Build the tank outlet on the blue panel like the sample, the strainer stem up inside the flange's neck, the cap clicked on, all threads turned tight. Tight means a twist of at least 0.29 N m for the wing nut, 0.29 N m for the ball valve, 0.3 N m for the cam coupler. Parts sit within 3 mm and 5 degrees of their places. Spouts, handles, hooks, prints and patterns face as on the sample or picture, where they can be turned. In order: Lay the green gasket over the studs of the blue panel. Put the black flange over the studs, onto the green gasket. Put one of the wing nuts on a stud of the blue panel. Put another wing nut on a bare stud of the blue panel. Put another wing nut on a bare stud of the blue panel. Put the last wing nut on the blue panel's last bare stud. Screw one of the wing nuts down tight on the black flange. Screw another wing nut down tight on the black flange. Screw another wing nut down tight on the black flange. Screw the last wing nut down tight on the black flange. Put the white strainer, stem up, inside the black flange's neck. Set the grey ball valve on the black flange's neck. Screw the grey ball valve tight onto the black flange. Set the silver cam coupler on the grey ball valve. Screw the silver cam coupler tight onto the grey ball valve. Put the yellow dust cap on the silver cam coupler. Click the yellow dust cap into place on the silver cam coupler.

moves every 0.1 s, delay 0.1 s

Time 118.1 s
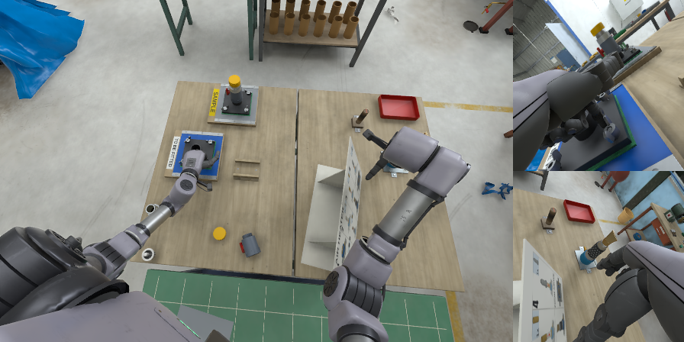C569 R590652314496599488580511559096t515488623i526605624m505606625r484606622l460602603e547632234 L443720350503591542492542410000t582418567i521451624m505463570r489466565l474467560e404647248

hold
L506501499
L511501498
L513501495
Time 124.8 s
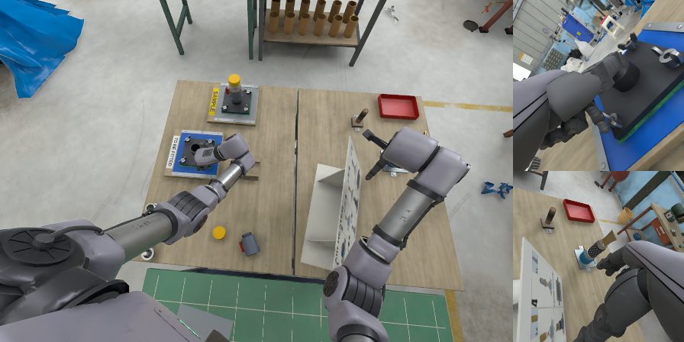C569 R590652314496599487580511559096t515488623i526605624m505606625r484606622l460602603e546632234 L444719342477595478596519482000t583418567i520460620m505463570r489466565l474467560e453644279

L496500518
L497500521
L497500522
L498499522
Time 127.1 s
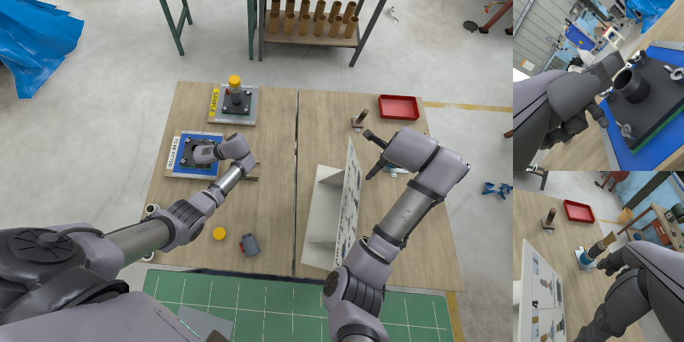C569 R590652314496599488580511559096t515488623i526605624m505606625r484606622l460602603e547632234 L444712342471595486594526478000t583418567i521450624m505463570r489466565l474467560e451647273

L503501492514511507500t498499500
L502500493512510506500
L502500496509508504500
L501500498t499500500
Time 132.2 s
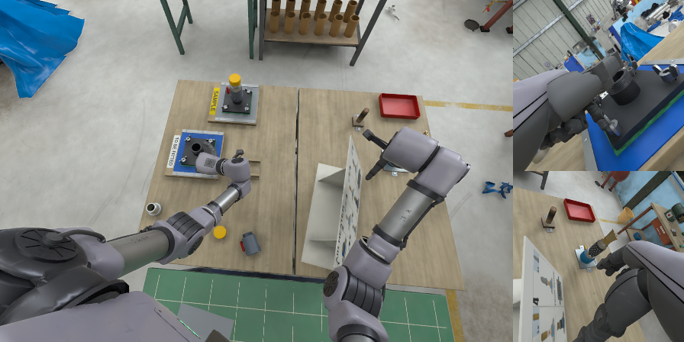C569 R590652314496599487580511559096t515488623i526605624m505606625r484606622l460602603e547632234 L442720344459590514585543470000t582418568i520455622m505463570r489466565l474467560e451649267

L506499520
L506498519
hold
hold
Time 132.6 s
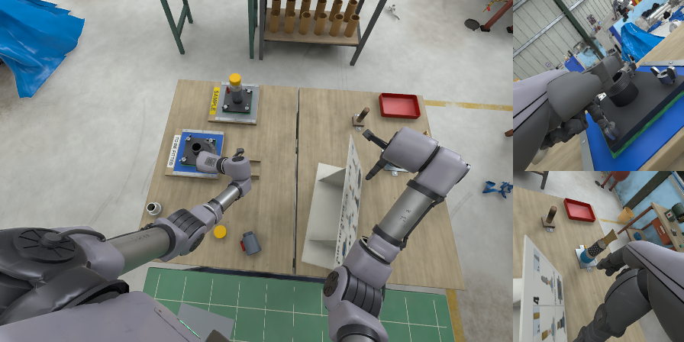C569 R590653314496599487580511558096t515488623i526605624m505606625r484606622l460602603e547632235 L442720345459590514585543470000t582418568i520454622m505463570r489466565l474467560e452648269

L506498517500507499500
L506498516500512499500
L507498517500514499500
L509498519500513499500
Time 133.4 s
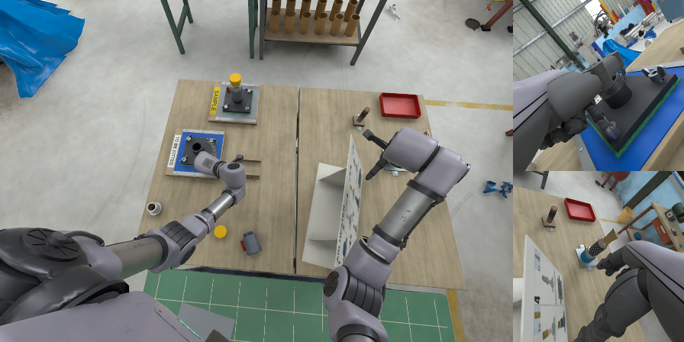C569 R589653314495599487580511558096t515488623i526605624m505606625r484606622l460602603e547632235 L442720345462590521578543455000t582418567i520455622m505463570r489466565l474467560e446651261

hold
L510499517500506499500
L509500516500510499500
L510500517500512499500t499500500
L512500518500511499500
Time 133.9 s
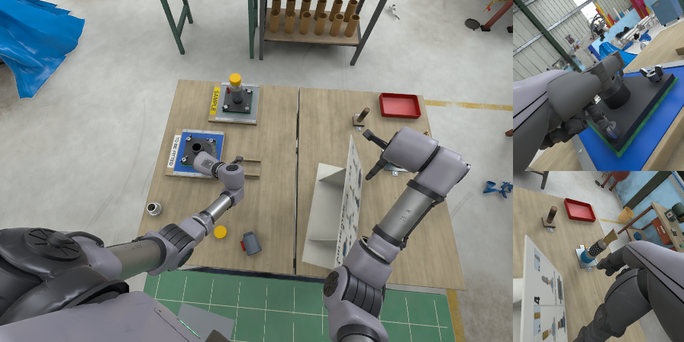C569 R589653314495599487580511558096t515488623i526605624m505606625r484606622l460602603e547632235 L442720345463590523575543450000t582418567i520455622m505463570r489466565l474467560e444651259

L513500518500508498500t498500500
hold
hold
L513499516t499500499
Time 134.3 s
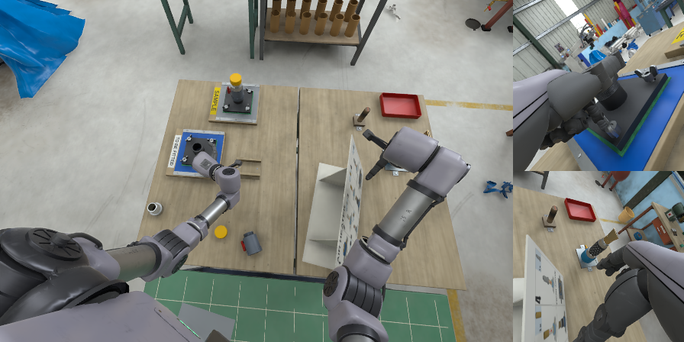C569 R589653314495599487580511558096t515488623i526605624m505606625r484606622l460602603e547632235 L442720346466590526570543443000t581418567i520456621m505463570r489466565l474467560e441652256

L512499515t502500500
L513499516
L514499518
hold
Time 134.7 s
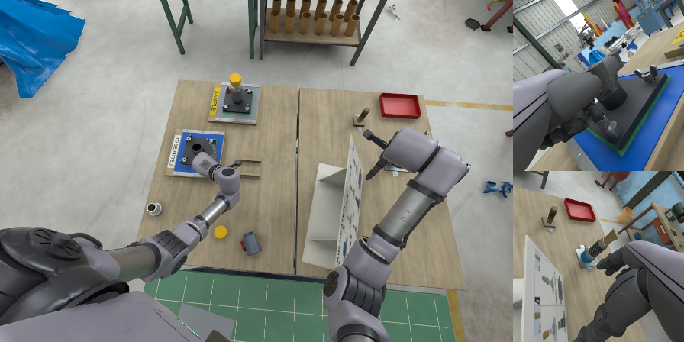C569 R589653314495599487580511558096t515488623i526605624m505606625r484606622l460602603e547632234 L441720346466590526570543443000t582418567i520456622m505463570r489466565l474467560e441652256

hold
L513499516
L512499515
L513499516
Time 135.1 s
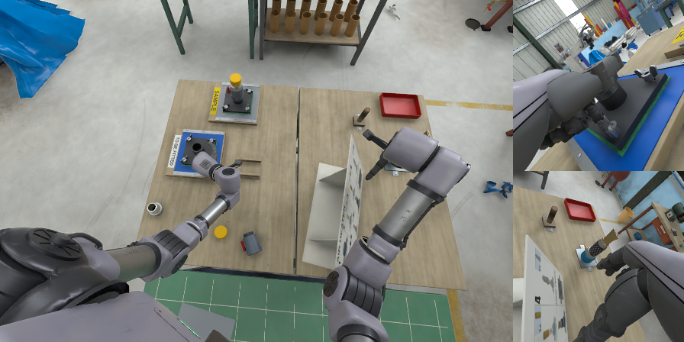C569 R589653314495599487580511558096t515488623i526605624m505606625r484606622l460602603e547632235 L442720346466590526570543443000t582418567i520456622m505463570r489466565l474467560e441652256

L514499518
hold
hold
hold
L507499508
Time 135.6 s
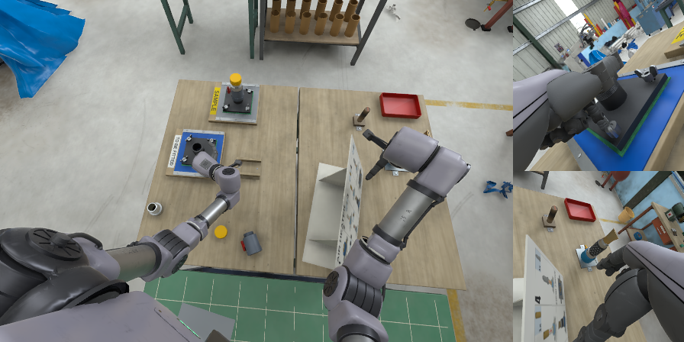C569 R589653314495599487580511558096t515488623i526605624m505606625r484606622l460602603e547632235 L442720346466590526570543443000t582418567i520456622m505463570r489466565l474467560e441652256

L502498500
L500493496
L497486496
L483482502500499501500
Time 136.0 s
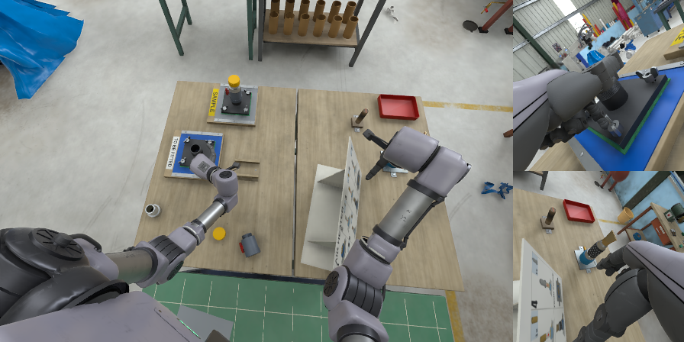C569 R590652314496599488580511559096t515488623i526605624m505606625r484606622l460602603e547632234 L441719344468591527570542443000t582418567i521452623m505463570r489466565l474467560e438653252

L467482509500497501500
L455487516500496501500
L454494519500495500500
L463500515
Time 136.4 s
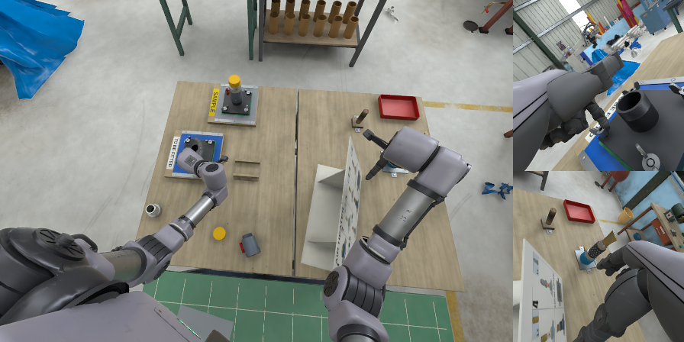C569 R590652314496599488580511559096t515488623i526605624m505606625r484606622l460602603e547632234 L427712348466591526572542446000t582418567i521450624m505463570r489466565l474467560e430653252

L475501510499497500500
L488501504
hold
hold
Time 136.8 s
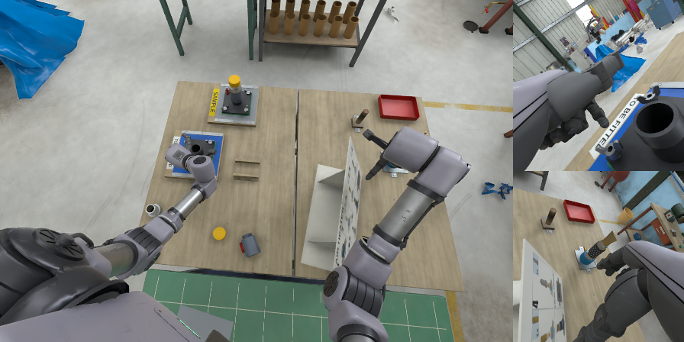C569 R590652314496599488580511559096t515488623i526605624m505606625r484606622l460602603e547632234 L418712352466591524574542448000t582418567i521450624m505463570r489466565l474467560e423652257

hold
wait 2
L502509500t499500500
L504518500501501500500
L506519499t498500500
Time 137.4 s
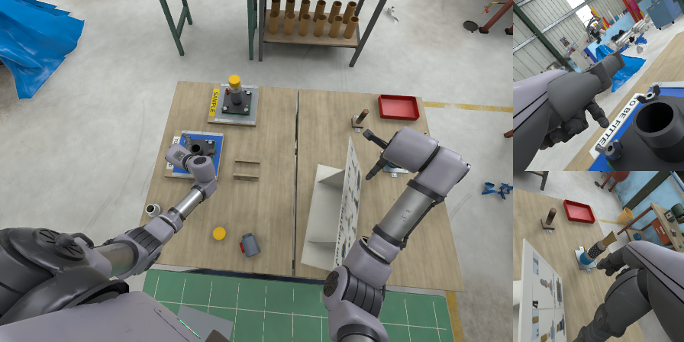C569 R590652314496599488580511559096t515488623i526605624m505606625r484606622l460602603e547632234 L418714352465591524574542448000t582418567i521450624m505463570r489466565l474467560e424652257

L506515499
L507508499
L509503499t499500500
L510500498t502501500
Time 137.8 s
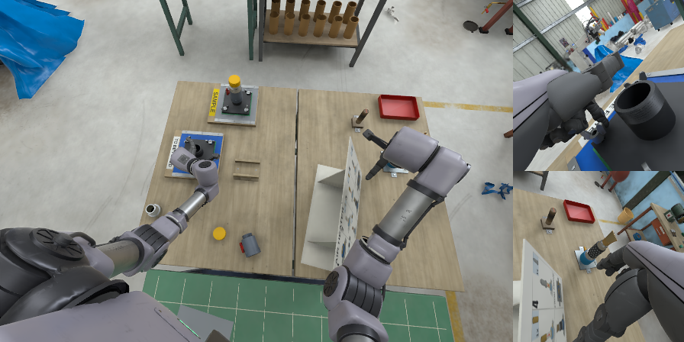C569 R590652314496599488580511559096t515488623i526605624m505606625r484606622l460602603e547632234 L421720351465591525574543448000t580417568i521450624m505463570r489466565l474467560e427652259

L508500497
L506500495
L505500492
L504500485
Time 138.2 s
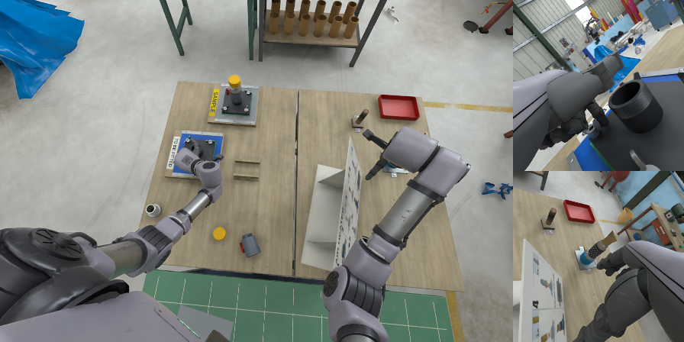C569 R590652314496599488580511559096t515488623i526605624m505606625r484606622l460602603e547632234 L424720350466591525574542448000t582418567i521448625m505463570r489466565l474467560e430652258

L500500480
L492501481
L483501487
L479501497
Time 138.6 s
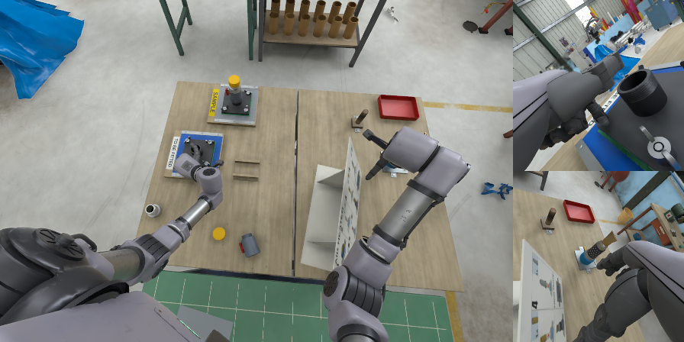C569 R590652314496599488580511559096t515488623i526605624m505606625r484606622l460602603e547632234 L424720344466591525574542448000t582418567i521449624m505463570r489466565l474467560e428653252

L479501506
L485500516
L494499522
L507499521
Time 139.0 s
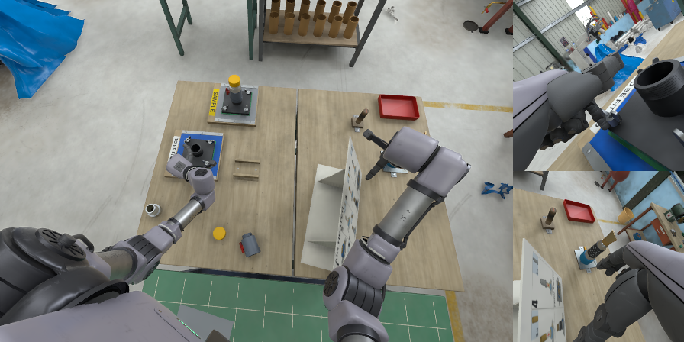C569 R590652314496599488580511559096t515488623i526605624m505606625r484606622l460602603e547632234 L417720345466591525574542447000t582418567i520453623m505463570r489466565l474467560e423652253

L516499516
L521499505
L520499495
L514500486
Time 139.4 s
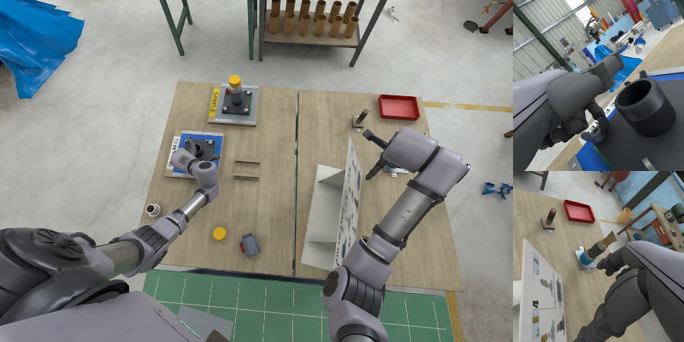C569 R590652314496599488580511559096t515488623i526605624m505606625r484606622l460602603e547632234 L422720351465591525574542448000t582418567i521448625m505463570r489466565l474467560e428652258

L505500481
L494501481
L484501484
L478501494
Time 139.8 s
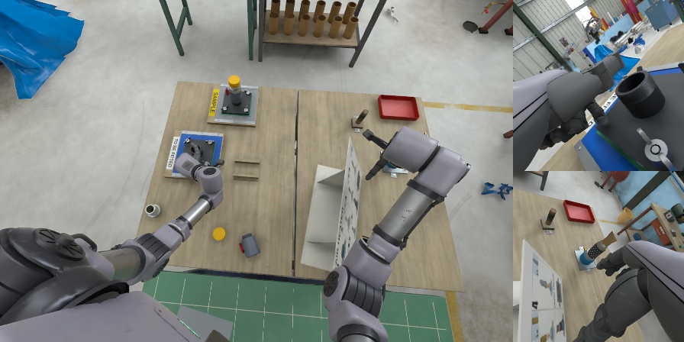C569 R590652314496599488580511559096t515488623i526605624m505606625r484606622l460602603e547632234 L425720344466591525574542448000t582419567i521448625m505463570r489466565l474467560e428653252

L478500505
L484500515
L492500520
L505499521
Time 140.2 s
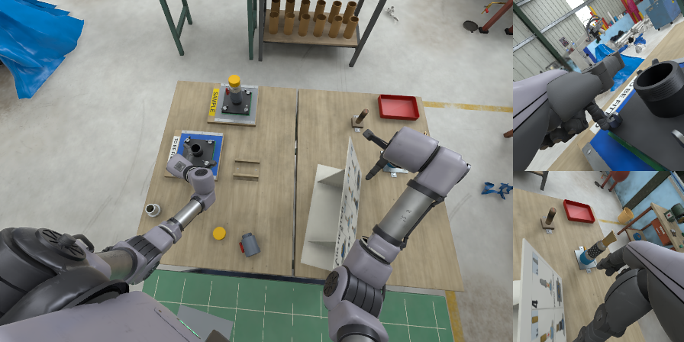C569 R590652314496599488580511559096t515488623i526605624m505606625r484606622l460602603e547632234 L417720345466591525574542447000t582419567i520454622m505463570r489466565l474467560e423652253

L515499518
L520499508
L520500496
L514500486
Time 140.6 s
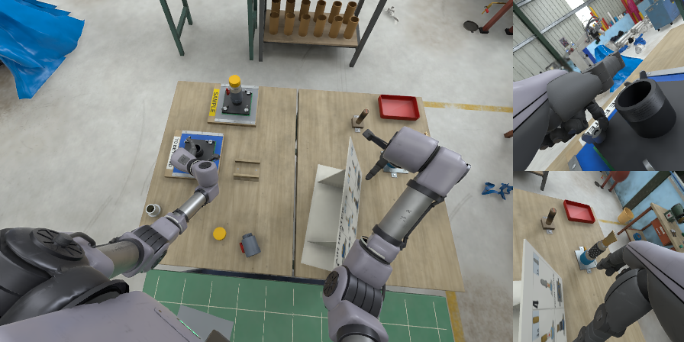C569 R590652315496599488580511559096t515488623i526605624m505606625r484606622l460602603e547632234 L422720351466591525574542448000t582419567i521448625m505463570r489466565l474467560e428652258

L507500481
L495501481t499499500
L486501483
L479501492
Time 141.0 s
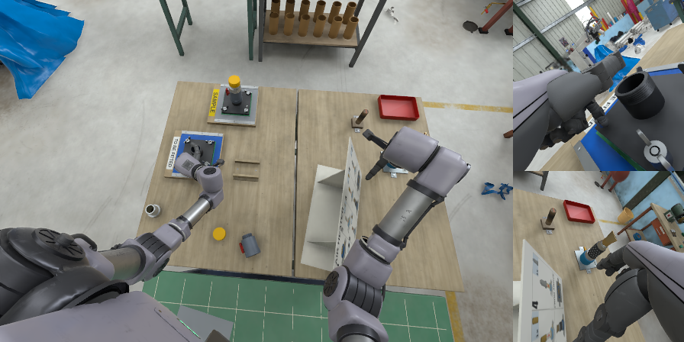C569 R590652314496599488580511559096t515488623i526605624m505606625r484606622l460602603e547632234 L425720345466591525574542448000t582418567i521448625m505463570r489466565l474467560e428653253

L478501502t498500500
L483501513
L490500519
L501499522t502500500
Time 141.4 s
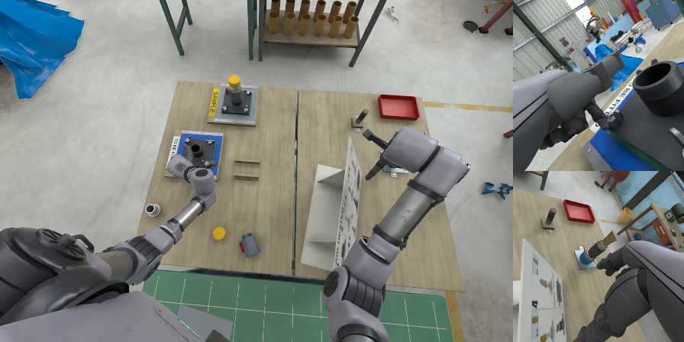C569 R590652314496599488580511559096t515488623i526605624m505606625r484606622l460602603e547632234 L418720344466591525574542447000t580418568i520454622m505463570r489466565l474467560e423652252

L513499520t503500500
L520499510
L520500500
L513500496
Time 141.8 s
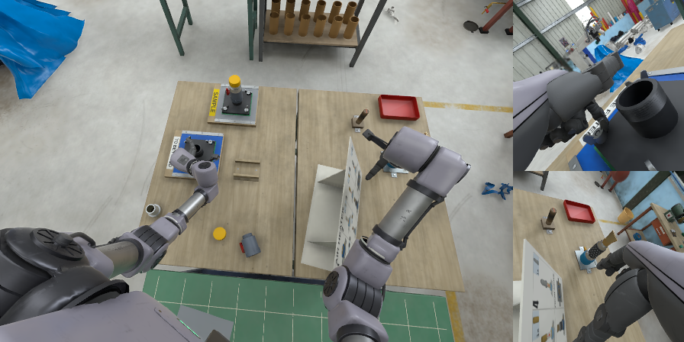C569 R590652314496599488580511559096t515488623i526605624m505606625r484606622l460602603e547632234 L421720351466591525574542448000t582418568i521449624m505463570r489466565l474467560e427652258

L506500498
L501500500
hold
hold
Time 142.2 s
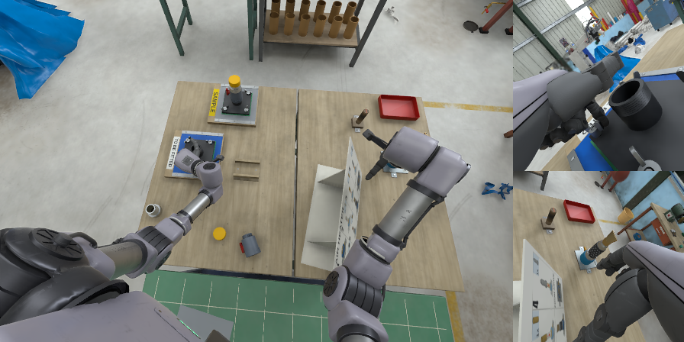C569 R590652314496599488580511559096t515488623i526605624m505606625r484606622l460602603e547632234 L424720350466591525574542448000t583418568i521448625m505463570r489466565l474467560e430652258

hold
hold
L501500499
hold
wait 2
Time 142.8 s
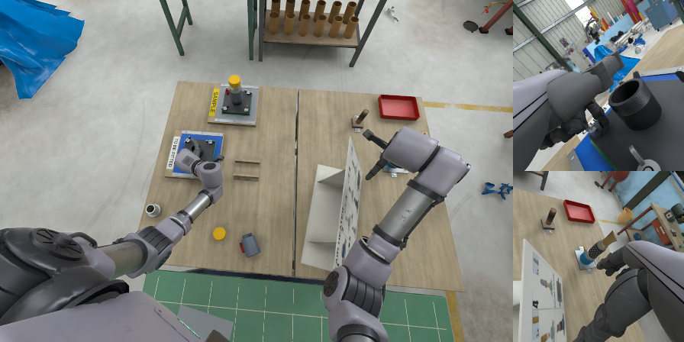C569 R590652314496599488580511559096t515488623i526605624m505606625r484606622l460602603e547632234 L425720350466591525574542448000t583418568i521448625m505463570r489466565l474467560e430652258

L503501495
L505502490
L505502486
L502501486
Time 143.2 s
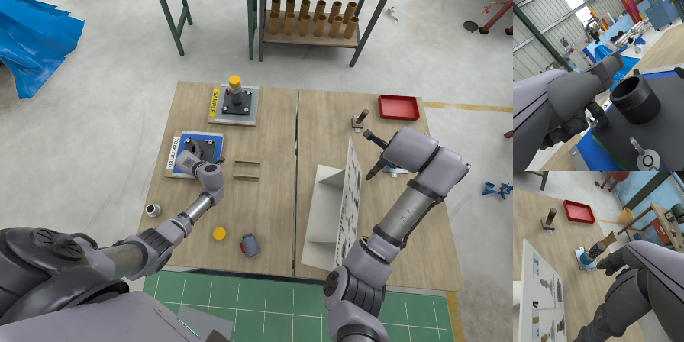C569 R590652314496599488580511559096t515488623i526605624m505606625r484606622l460602603e547632234 L426720348466591525574542448000t583418568i521447625m505463570r489466565l474467560e430652256

L500500491
hold
hold
hold
L496500496
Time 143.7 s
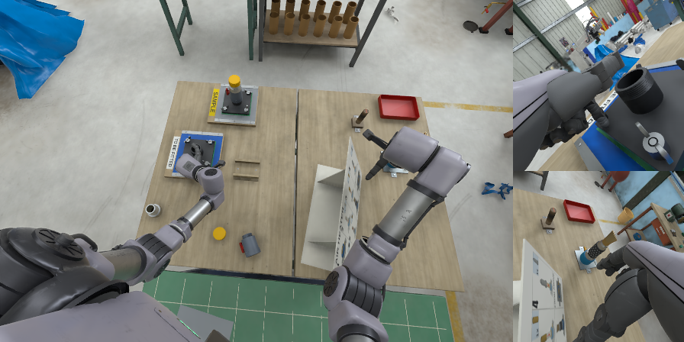C569 R590652314496599488580511559096t515488623i526605624m505606625r484606622l460602603e547632234 L426720345466591525574542448000t583418568i521450624m505463570r489466565l474467560e430653253

L491499493
L488499492
L487499494t499500500
hold
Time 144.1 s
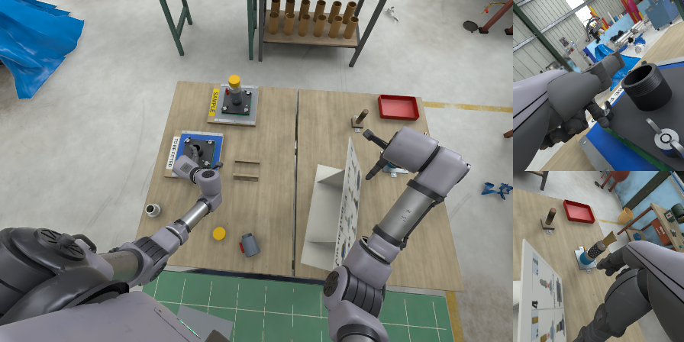C569 R590652314496599488580511559096t515488623i526605624m505606625r484606622l460602603e547632234 L423720342466591525574542448000t583418568i521451624m505463570r489466565l474467560e427653251

L496500499t498500500
hold
hold
L494501502t499500499
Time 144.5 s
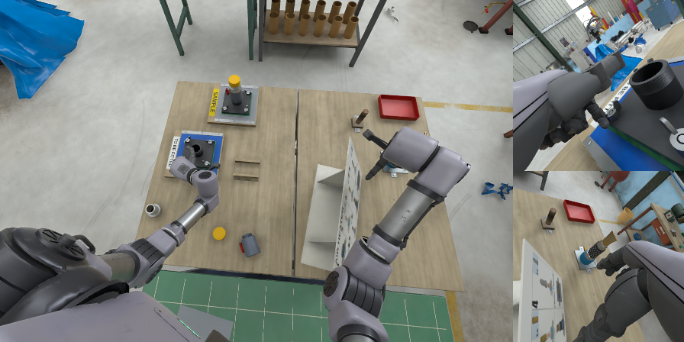C569 R590652314496599488580511559096t515488623i526605624m505606625r484606622l460602603e547632234 L421720342466591525574542448000t581418568i521451624m505463570r489466565l474467560e425652250

L489501504t502501499
L487501506t502501500
L489501508
hold
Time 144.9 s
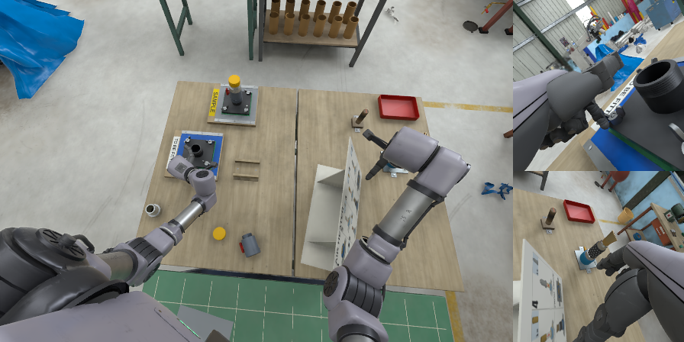C569 R590652314496599488580511559096t515488623i526605624m505606625r484606622l460602603e547632234 L418720343466591525574542448000t582418567i520452623m505463570r489466565l474467560e423652251

L497500504
L499500502
hold
L499500503
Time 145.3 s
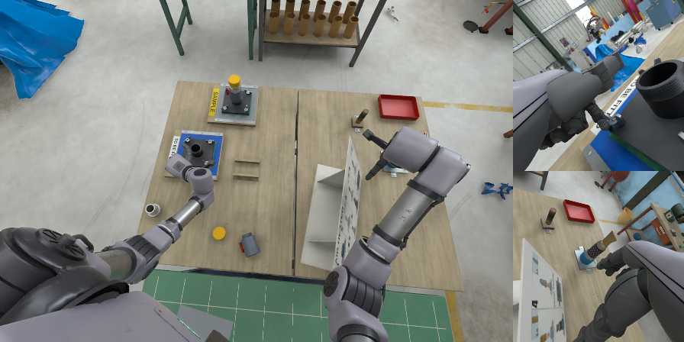C569 R590652314496599488580511559096t515488623i526605624m505606625r484606622l460602603e546632234 L417720344466591525574542448000t582419567i520455622m505463570r489466565l474467560e422652252

L499500507
L500500513
L502500516
L504500516
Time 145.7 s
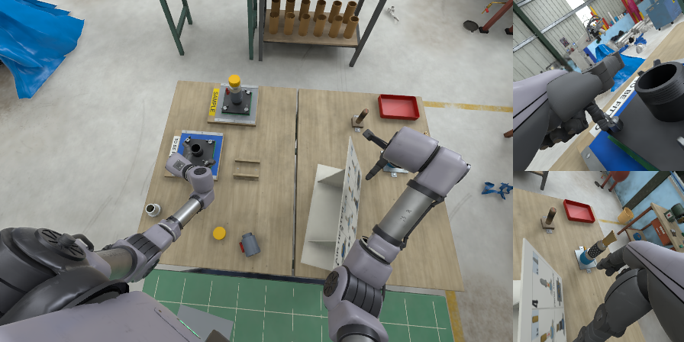C569 R590652314496599487580511559096t515488623i526605624m505606625r484606622l460602603e547632234 L417720346465590525574543448000t582419567i520456622m505463570r489466565l474467560e423652254

L506500515
hold
L506499512
L506499512
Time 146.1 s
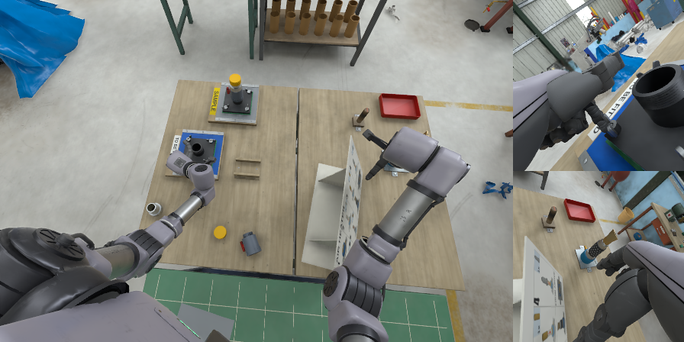C569 R590652314496599487580511559096t515488623i526605624m505606625r484606622l460602603e547632234 L417720347465590524574543448000t582419567i520457621m505463570r489466565l474467560e424652256

hold
L509498512
L511498512
L513498515
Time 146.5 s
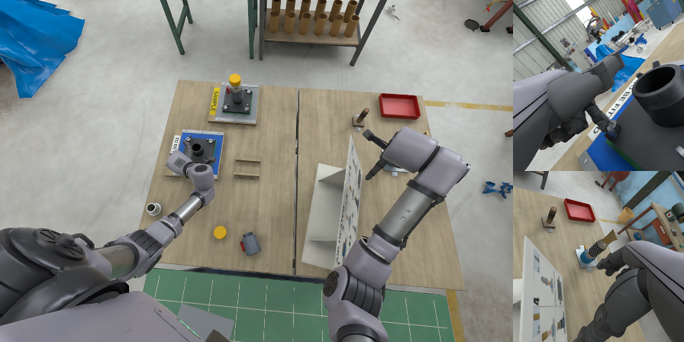C569 R590652314496599487580511559096t515488623i526605624m505606625r484606622l460602603e547632234 L417720347465590524574543448000t582419567i520457621m505463570r489466565l474467560e424652256

L513497519
L512497519
L512497518501500498500
hold
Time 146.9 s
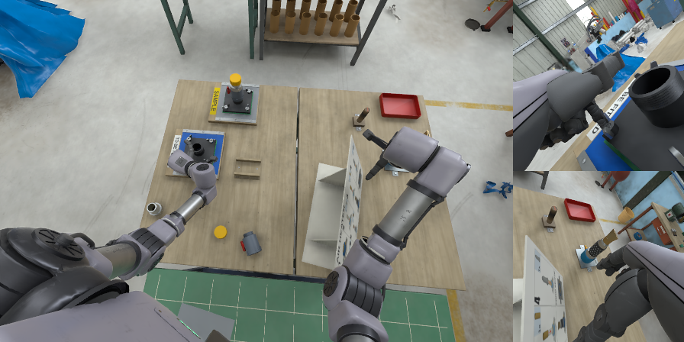C569 R589652314495599487580511558096t515488623i526605624m505606625r484606622l460602603e547632234 L417720348464590524574543448000t582419567i520453623m505463570r489466565l474467560e426652257

hold
hold
L511498513501508498500
L511498511501515498500t500499500
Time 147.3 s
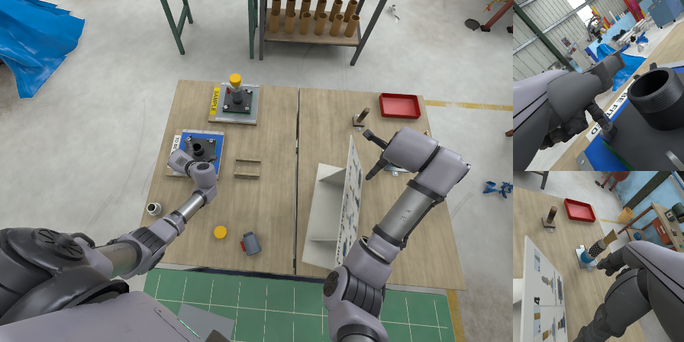C569 R589652314495599487580511558096t515488623i526605624m505606625r484606622l460602603e547632234 L418720348464590523574543448000t582419567i521452623m505463570r489466565l474467560e426652258

L511498512501519499500t499499500
L512498513500519499500
L514498514500519498500
L516498514500518498500t499500500
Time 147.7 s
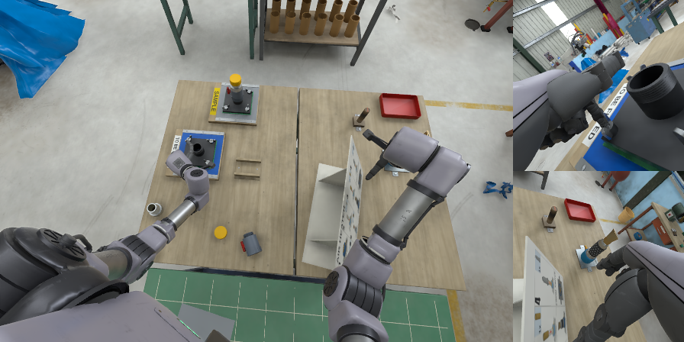C569 R589652314495599487580511559096t515488623i526605624m505606625r484606622l460602603e547632234 L417720349470590530562543434000t582418567i521451624m505463570r489466565l474467560e419651252

L516499513501512498500t498500500
L517499512
hold
Lt502501500
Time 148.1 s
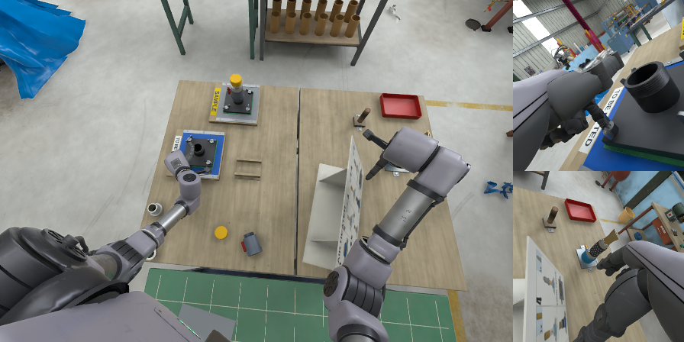C569 R587654315495599487580511559096t515488623i526605624m505606625r484606622l460602603e545633236 L415721350475590535552543426000t580417567i520452623m505463570r489466565l474467560e412651249

L516499511500502499500t503501500
L509498507
L503498502
L500494500
L499489501
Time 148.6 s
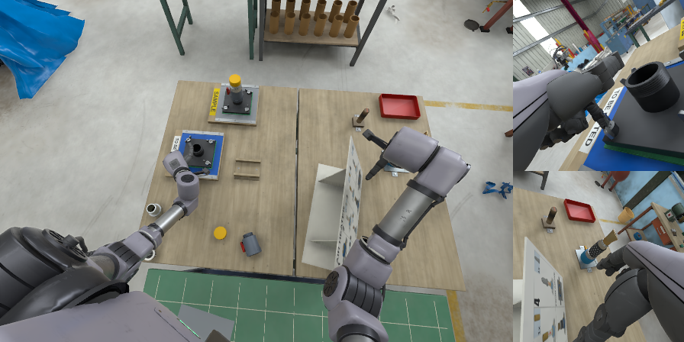C569 R590652314496599487580511558096t515488623i526605624m505606625r484606622l460602603e547632234 L417720349476591535551542425000t582419567i521451624m505463570r489466565l474467560e411650248

L500482511500499500500
L502479523501497500500
L506484537501496500500
L507492545501495501500
